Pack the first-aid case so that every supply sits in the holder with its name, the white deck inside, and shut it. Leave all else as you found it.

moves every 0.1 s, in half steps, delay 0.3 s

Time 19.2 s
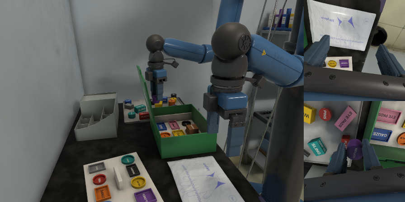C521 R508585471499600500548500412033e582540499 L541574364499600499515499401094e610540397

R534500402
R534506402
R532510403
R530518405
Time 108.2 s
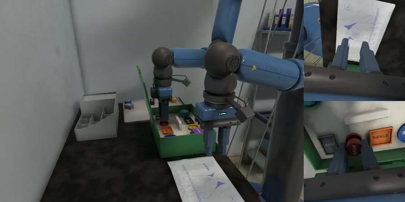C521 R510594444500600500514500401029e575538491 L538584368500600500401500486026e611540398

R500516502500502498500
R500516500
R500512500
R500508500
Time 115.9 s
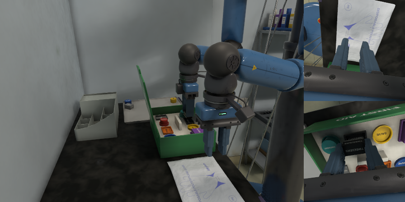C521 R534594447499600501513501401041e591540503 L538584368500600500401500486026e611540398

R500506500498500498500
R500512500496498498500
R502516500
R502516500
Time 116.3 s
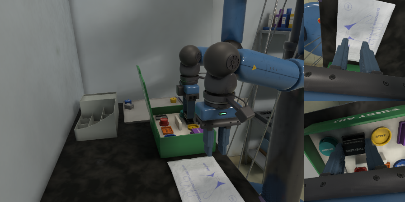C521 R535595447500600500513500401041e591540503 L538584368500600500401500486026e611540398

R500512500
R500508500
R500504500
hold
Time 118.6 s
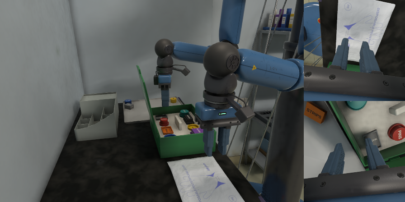C521 R510589472500600499484499401044e584540500 L538584368500600500401500486026e611540398

R429500575502522502500
R429500575500522502500
R429500573500522500500
R429504573502522500500
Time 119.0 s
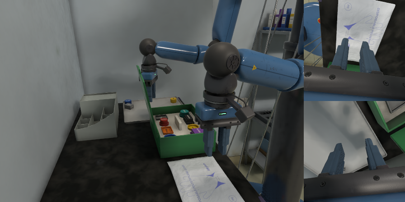C521 R492589491500600500466500406044e572538500 L538584368500600500401500486026e611540398

R431512571502522502500
R435520567502522502500
R446528556502518500500
R464536538500516500500
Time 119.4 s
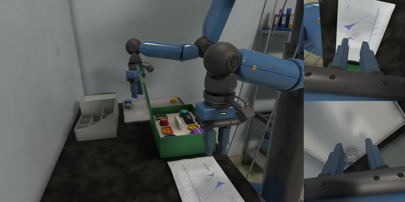C521 R476591507500600500450500413044e557534503 L538584368500600500401500486026e611540398

R481530519500510502500
R492514506
hold
hold
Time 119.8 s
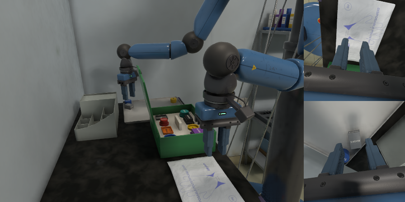C521 R468598514500600500442500419044e548529506 L538584368500600500401500486026e611540398

hold
R500518498500502500500
R500536498
R498540500
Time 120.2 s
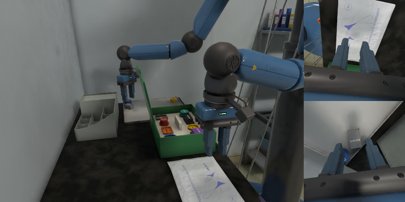C521 R468598514500600500442500418044e548529506 L538584368500600500401500486026e611540398

R498534500
R500522500
R502512500
hold
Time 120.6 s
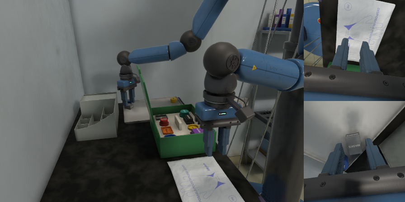C521 R468607514500600500441500419044e545528506 L538584368500600500401500486026e611540398

R500502500
R500500500500500500481
hold
hold
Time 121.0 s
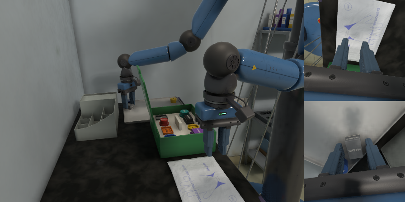C521 R468608514500600500441500419044e545528506 L538584368500600500401500486026e611540398

hold
hold
hold
R500494500
R504472498500492500500
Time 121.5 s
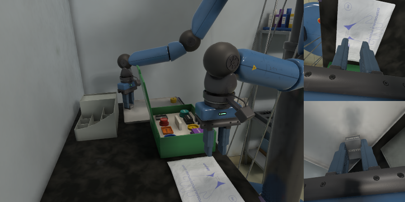C521 R468608514500600500441500419027e545528506 L538584368500600500401500486026e611540398

R510446494500486500500
R527432483500480500500
R545428472500476500500
R564440459500474498500
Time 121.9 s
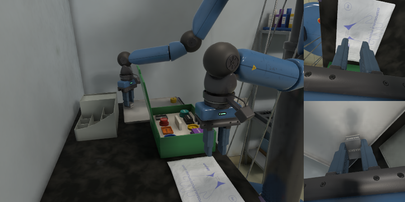C521 R469602513500600500446500416027e548529506 L538584368500600500401500486026e611540398

R576456451500474498500
R580472445500474500500
R577486439500474498500
R571496429500474498500
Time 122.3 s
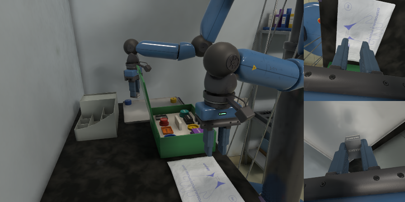C521 R482588505500600500463500407027e562536503 L538584368500600500401500486026e611540398

R561500419500472498500
R548500410500472498500
R538500404498474500500
R530502403498474500500
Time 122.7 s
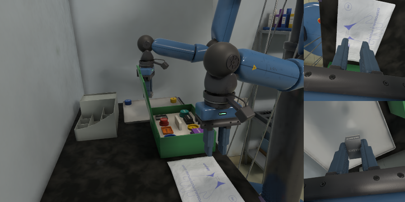C521 R498586490500600501483501401027e577539500 L538584368500600500401500486026e611540398

R524504403500474498500
R518508409500476498500
R515516423498480500500
R508528456498488500500
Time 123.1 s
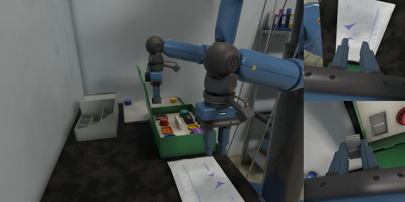C521 R506587469500600501503501400027e579539498 L538584368500600500401500486026e611540398

R503536486
R500524498
hold
hold
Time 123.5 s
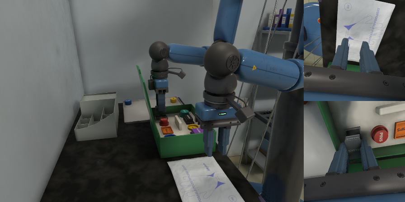C521 R508592458500600501513501401027e578539496 L538584368500600500401500486026e611540398

hold
R502508502
R504516504498498500500
R502520502
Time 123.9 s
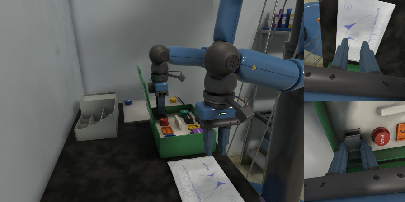C521 R508593458500600500513500401027e578539496 L538584368500600500401500486026e611540398

R500518500
R500512500
R500506500
R500502500
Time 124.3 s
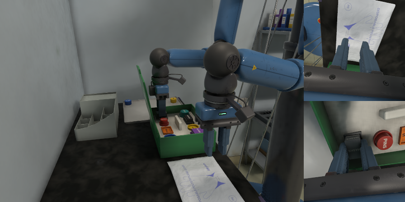C521 R508598458500600499514499401027e579539496 L538584368500600500401500486026e611540398

hold
hold
R500502500500500500505
hold
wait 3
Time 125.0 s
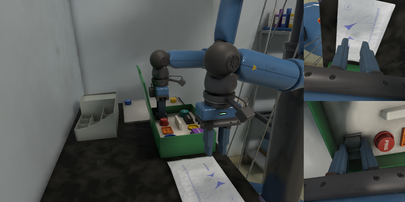C521 R508598458500600500514500401027e579539496 L538584368500600500401500486026e611540398

hold
R500482500
R500454500
R507450522
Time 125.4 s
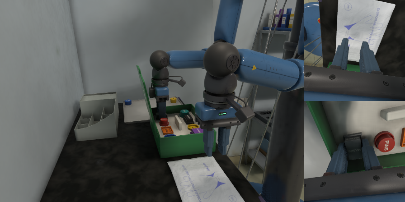C521 R508599458500600500514500401032e579539496 L538584368500600500401500486026e611540398

R519470561
R528488591502500500519
R532494601
R532498603
